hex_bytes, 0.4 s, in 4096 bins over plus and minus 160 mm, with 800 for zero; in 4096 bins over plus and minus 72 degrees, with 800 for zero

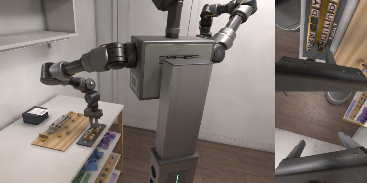R 482 251 1386, 0 100 0, -96 0 -30, 110. L -260 709 1053, 0 100 0, -97 0 24, 24. Base. Camera 742, 2 39 92, 100 -4 0

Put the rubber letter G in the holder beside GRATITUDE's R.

8008008008008008000007C59146348017FE80FC7A800800800
